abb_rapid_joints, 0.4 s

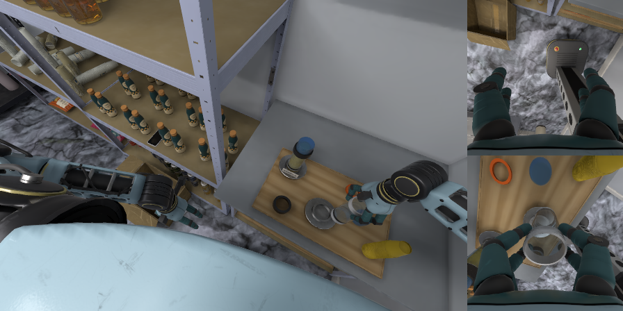R joints 32 68 -57 115 63 -79 -151, 382 -296 193, 0 0 -100, -97 -25 0, 39, tips 19 -27 130, 19 28 130, -19 29 131, -19 -29 131. L joints 22 76 -82 138 32 -67 164, 199 239 133, 0 0 -100, 0 -100 0, 112, tips 19 66 131, 19 -66 131, -19 -66 131, -19 66 131. Torso joints 945. Base. Camera 115 20 779, 48 16 -86, 31 -95 0
T_ROB_R: MoveAbsJ [31.8,68.1,-56.5,115.2,62.9,-78.5,-150.7], vmax, fine, tool0;
T_ROB_R: g_MoveTo 38.6;
T_ROB_R: Set_thumb [19.1,-27.2,130.1];
T_ROB_R: Set_index [18.6,27.6,130.5];
T_ROB_R: Set_middle [-18.6,29.5,130.5];
T_ROB_R: Set_ring [-18.6,-29.2,130.6];
T_ROB_L: MoveAbsJ [21.7,75.5,-82.3,137.8,32.1,-66.8,164.0], vmax, fine, tool0;
T_ROB_L: g_MoveTo 111.7;
T_ROB_L: Set_thumb [18.6,66.1,131.0];
T_ROB_L: Set_index [18.6,-66.1,131.0];
T_ROB_L: Set_middle [-18.6,-66.1,131.0];
T_ROB_L: Set_ring [-18.6,66.1,131.0];
Set_torso [945.0];
Set_base [0.0,0.0,0.0];

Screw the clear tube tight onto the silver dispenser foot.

T_ROB_R: MoveAbsJ [34.2,58.5,-60.7,110.9,57.7,-80.5,-163.9], vmax, fine, tool0;
T_ROB_R: g_MoveTo 24.0;
T_ROB_R: Set_thumb [18.6,-8.9,124.6];
T_ROB_R: Set_index [18.6,-1.8,119.8];
T_ROB_R: Set_middle [-18.6,-1.7,119.1];
T_ROB_R: Set_ring [-18.6,1.6,119.0];
T_ROB_L: MoveAbsJ [21.6,75.6,-82.4,137.9,31.8,-66.7,164.1], vmax, fine, tool0;
Set_base [0.0,-0.1,0.0];
